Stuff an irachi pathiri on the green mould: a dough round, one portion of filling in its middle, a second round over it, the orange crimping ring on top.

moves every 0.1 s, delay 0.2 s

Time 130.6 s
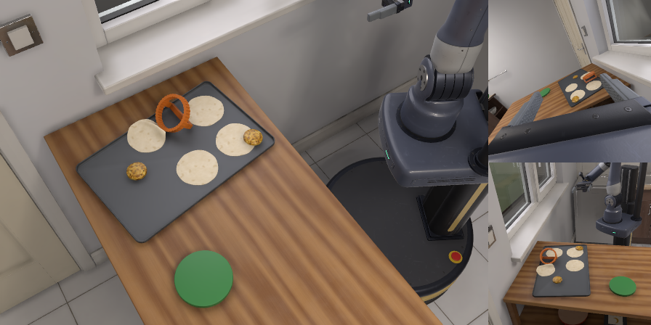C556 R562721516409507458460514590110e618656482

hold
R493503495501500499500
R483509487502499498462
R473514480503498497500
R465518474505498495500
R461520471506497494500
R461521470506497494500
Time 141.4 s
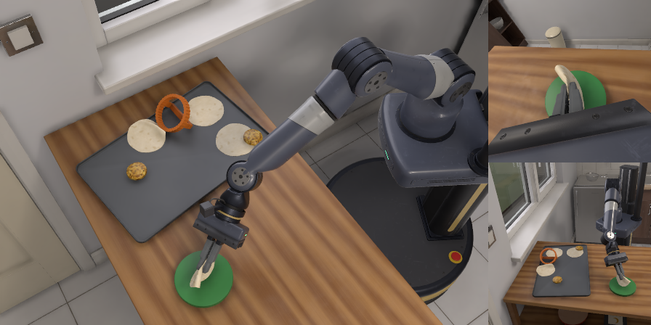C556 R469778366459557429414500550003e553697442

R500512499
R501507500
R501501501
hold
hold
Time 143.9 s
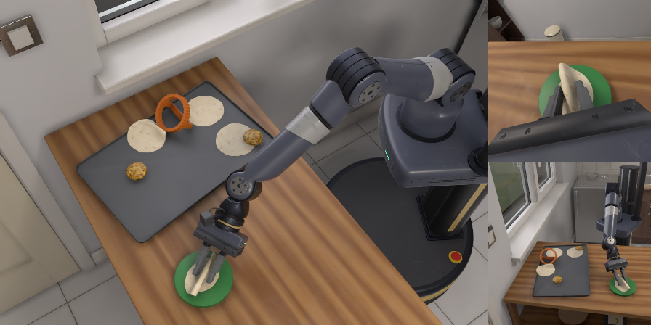C556 R468786364459557429414500551031e550703440

hold
hold
hold
hold
hold
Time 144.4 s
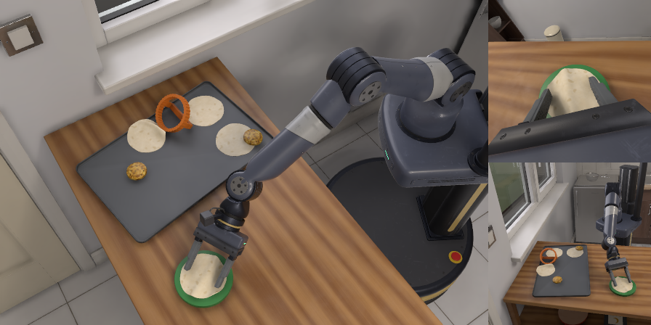C556 R468786364458557429414500551074e550702440

hold
hold
hold
R502503500
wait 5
R502501501
R501497501
R501493501
R501492501
hold
hold
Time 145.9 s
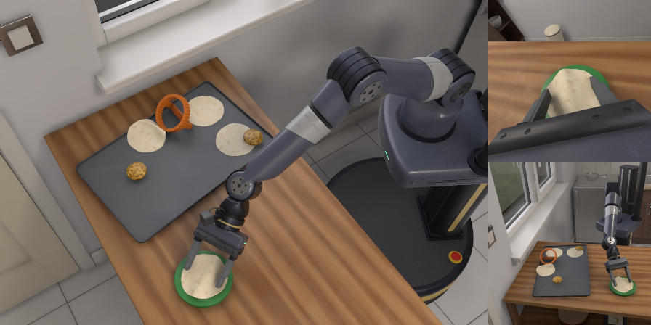C556 R468785364459558429414500551074e551702440

hold
R501499501
R499494505
R495484512499501500500
R490479524499503500494
R485481537500506500500
R481486545500508500500
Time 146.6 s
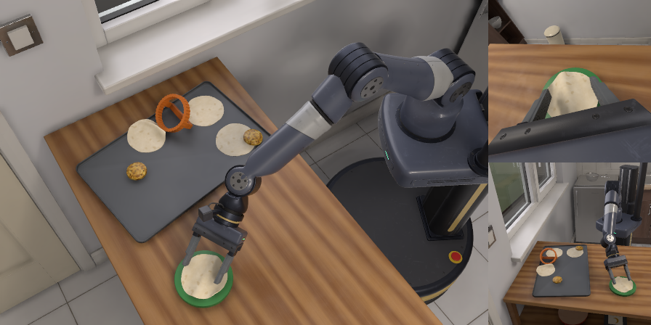C556 R467781366458557430414500551074e551699442

R479489548500508501500
R479492548500508501500
R479495548500508500500
R479497548499508501500
R479498549499508501500
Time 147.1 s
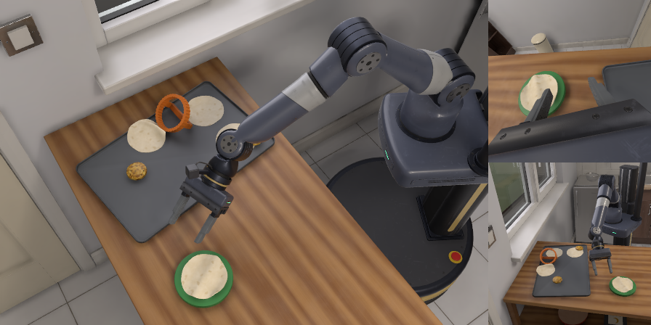C556 R457774390449557436422500563068e551693453

R478499549500508501500
R478500548500508501500
R478502548499508501500
R478503547499508501500
R477505547499508501500
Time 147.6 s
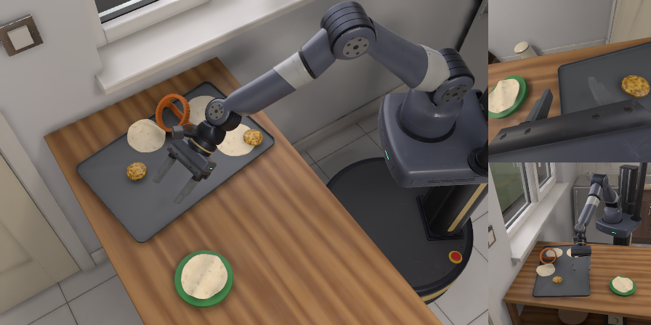C556 R444774417439556444432500574068e547693465

R477507545499507501500
R480509536499506501500
R485510523
R491508513500502501500
hold
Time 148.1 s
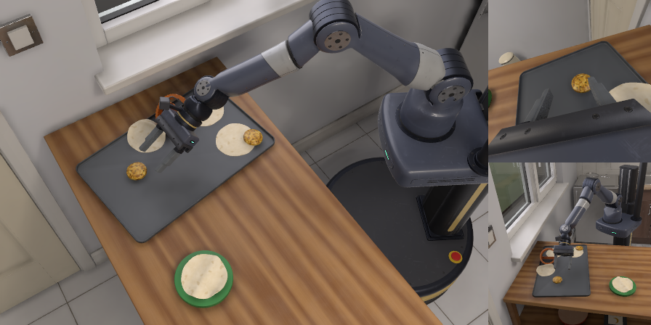C556 R431777440431554451443501582068e541699474

R500499501
hold
hold
R495505496
R488510492
